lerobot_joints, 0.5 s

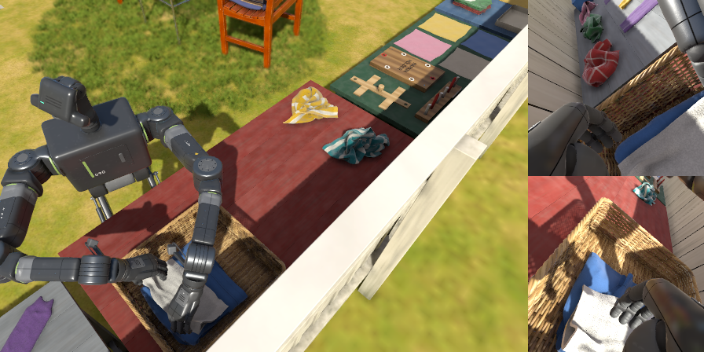R joints 99 26 -78 81 109 -73 -45, 534 -17 901, 5 -2 -100, -14 99 -3, 44, tips 15 17 125, 21 76 125, 4 76 126, -12 76 122, -28 78 110. L joints 104 11 -84 42 103 -66 -40, 700 45 901, 9 10 -99, -39 92 6, 44, tips 15 -17 124, 21 -76 125, 4 -77 125, -12 -77 121, -27 -79 109. Torso joints 175. Base. Camera 1068 65 1951, -53 32 -79, 50 87 2
{"right_j1.pos": 99.1, "right_j2.pos": 25.5, "right_j3.pos": -78.0, "right_j4.pos": 81.1, "right_j5.pos": 109.5, "right_j6.pos": -73.3, "right_j7.pos": -44.7, "right_grip.pos": 46, "right_thumb_x.pos": 15.1, "right_thumb_y.pos": 17.0, "right_thumb_z.pos": 124.6, "right_index_x.pos": 20.9, "right_index_y.pos": 76.2, "right_index_z.pos": 125.4, "right_middle_x.pos": 3.8, "right_middle_y.pos": 76.2, "right_middle_z.pos": 125.7, "right_ring_x.pos": -12.3, "right_ring_y.pos": 76.5, "right_ring_z.pos": 121.8, "right_little_x.pos": -27.7, "right_little_y.pos": 78.4, "right_little_z.pos": 109.5, "left_j1.pos": 103.8, "left_j2.pos": 11.1, "left_j3.pos": -83.9, "left_j4.pos": 42.3, "left_j5.pos": 102.9, "left_j6.pos": -66.2, "left_j7.pos": -40.3, "left_grip.pos": 46, "left_thumb_x.pos": 15.2, "left_thumb_y.pos": -17.0, "left_thumb_z.pos": 124.4, "left_index_x.pos": 20.9, "left_index_y.pos": -76.1, "left_index_z.pos": 125.3, "left_middle_x.pos": 4.0, "left_middle_y.pos": -76.6, "left_middle_z.pos": 125.2, "left_ring_x.pos": -12.5, "left_ring_y.pos": -76.6, "left_ring_z.pos": 121.4, "left_little_x.pos": -27.4, "left_little_y.pos": -78.8, "left_little_z.pos": 109.1, "t1.pos": 174.5, "forward.pos": 0.0, "left.pos": 0.0, "turn_left.pos": 0.0}

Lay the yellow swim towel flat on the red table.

{"right_j1.pos": 104.9, "right_j2.pos": 32.8, "right_j3.pos": -79.3, "right_j4.pos": 90.8, "right_j5.pos": 106.6, "right_j6.pos": -68.6, "right_j7.pos": -22.7, "right_grip.pos": 46, "right_thumb_x.pos": 15.0, "right_thumb_y.pos": 16.7, "right_thumb_z.pos": 124.6, "right_index_x.pos": 20.8, "right_index_y.pos": 76.7, "right_index_z.pos": 125.5, "right_middle_x.pos": 4.2, "right_middle_y.pos": 76.3, "right_middle_z.pos": 125.3, "right_ring_x.pos": -12.2, "right_ring_y.pos": 76.4, "right_ring_z.pos": 122.0, "right_little_x.pos": -27.5, "right_little_y.pos": 78.0, "right_little_z.pos": 109.3, "left_j1.pos": 109.3, "left_j2.pos": 23.0, "left_j3.pos": -86.7, "left_j4.pos": 60.0, "left_j5.pos": 102.4, "left_j6.pos": -65.0, "left_j7.pos": -23.6, "left_grip.pos": 47, "left_thumb_x.pos": 15.2, "left_thumb_y.pos": -17.1, "left_thumb_z.pos": 124.4, "left_index_x.pos": 21.0, "left_index_y.pos": -76.5, "left_index_z.pos": 125.1, "left_middle_x.pos": 4.0, "left_middle_y.pos": -76.7, "left_middle_z.pos": 125.2, "left_ring_x.pos": -12.4, "left_ring_y.pos": -76.7, "left_ring_z.pos": 121.4, "left_little_x.pos": -27.4, "left_little_y.pos": -78.9, "left_little_z.pos": 109.0, "t1.pos": 174.5, "forward.pos": -0.1, "left.pos": 0.0, "turn_left.pos": 0.0}
